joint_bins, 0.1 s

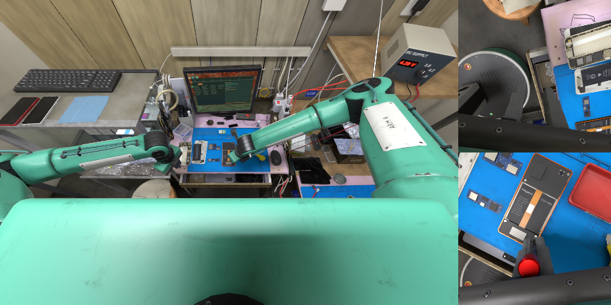R joints 80 21 -125 105 -132 49 -110, 488 -33 65, 23 18 -96, 60 -80 0, 6. L joints 51 57 -83 127 57 -82 -44, 394 238 134, 0 0 -100, 91 -42 0, 26. Torso joints 742. Base. Head 0 60. Camera 121 1 765, 50 0 -87, 0 -100 0

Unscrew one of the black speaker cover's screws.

128 128 128 129 127 129 128 0 128 128 128 128 128 128 128 60 128 128 128 128 128 128
